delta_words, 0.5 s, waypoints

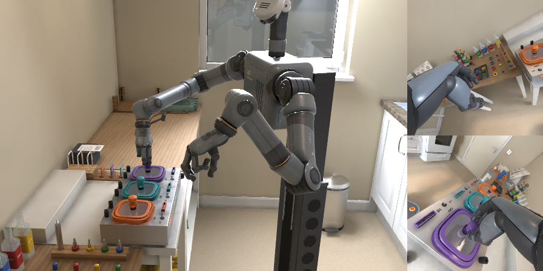R -229 752 1636, 0 100 0, 8 0 -100, 22, tips 17 28 123, 25 67 125, 6 67 124, -14 42 57. L -2 527 1065, 0 100 1, 96 0 27, 36, tips 17 -20 124, 26 -73 124, 6 -73 124, -13 -40 67. Base. Camera 1767, 0 36 93, 100 -1 0

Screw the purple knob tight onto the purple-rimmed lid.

R right 2 down 1 near 1 cw 56 close 14t501504499i500497499m500498499r500500500 L right 1 away 1 open 1t500500500i500500500m500499500r500500500 B500500500
